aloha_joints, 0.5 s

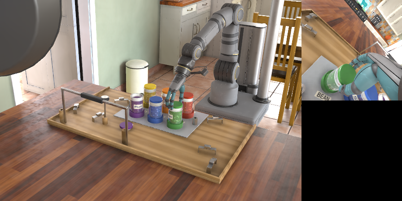R joints 0 -8 -12 125 -2 26 -1, 448 -69 112, 0 0 -100, 98 -18 0, 53, tips 13 7 104, 20 73 106, 5 72 105. Torso joints 533. Base. Camera 1581 474 705, -78 -46 -42, -51 86 2
[0.002, -0.145, -0.201, 2.182, -0.028, 0.458, -0.011, 0.65, 0.013, 0.007, 0.104, 0.020, 0.073, 0.106, 0.005, 0.072, 0.105, 0.533, 0.000, 0.000, 0.000]

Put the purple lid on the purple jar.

[0.030, 0.000, -0.292, 1.931, 0.109, 0.571, -0.174, 0.83, 0.013, -0.001, 0.104, 0.020, 0.079, 0.106, 0.005, 0.079, 0.105, 0.533, 0.000, 0.000, 0.000]
